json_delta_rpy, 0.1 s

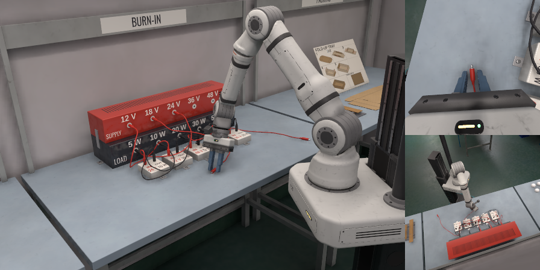R 394 -282 15, 23 30 -93, 81 -59 0, 23. Base. Camera 547 1020 708, -8 -92 -39, -99 10 -4

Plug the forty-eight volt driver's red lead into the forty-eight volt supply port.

{"arm": {"grip": 0.00}}
